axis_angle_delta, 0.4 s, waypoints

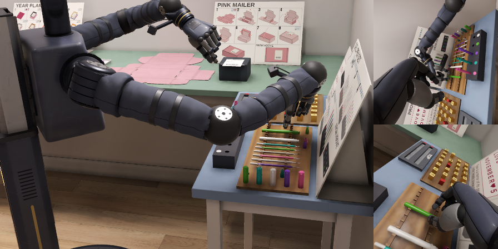R 628 -281 54, -19 17 -97, 65 76 1, 6, tips 15 32 125, 16 62 126, 6 44 74, -10 40 66, -22 39 60. L 491 -79 227, 43 -22 -87, 3 97 -23, 9, tips 15 -30 124, 15 -63 125, 6 -44 74, -10 -40 66, -21 -39 60. Base. Camera -205 -1308 615, 40 83 -39, 89 -45 -5

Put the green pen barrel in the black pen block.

right position: 0.1 0.1 -0.3; rotation: 0.53 0.69 -0.50 3.4; gripper: 0.6; thumb: 0.0 0.0 0.0; index: 0.0 0.0 0.0; middle: 0.0 0.0 0.0; ring: 0.0 0.0 0.0; little: 0.0 0.0 0.0
left position: 0.0 0.0 0.0; thumb: 0.0 0.0 0.0; index: 0.0 -0.1 0.0; middle: 0.0 0.0 0.0; ring: 0.0 0.0 -0.1; little: 0.1 0.0 -0.1
base: 0.0 0.0 0.0
